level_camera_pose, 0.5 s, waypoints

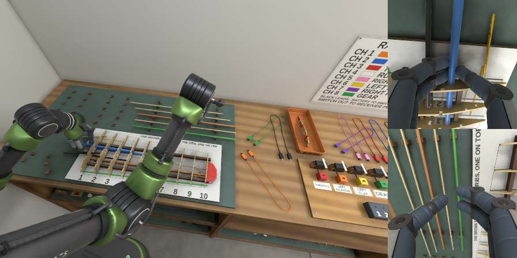R 35 507 453, 2 99 13, -14 13 -98, 11, tips 0 -15 145, 12 13 146, -12 14 147. L -393 597 379, 1 100 0, 15 0 99, 6, tips 0 12 146, 12 -12 147, -12 -11 147. Base. Camera 650, 3 79 62, 100 -4 0
R509627363502599513486513402011t500500500i500500500m500500500 L402649345501600500515500599006t500500500i500500500m500500500 B500500500

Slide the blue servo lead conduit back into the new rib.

L402649345501600500515500599015t500503500i500496500m500496500
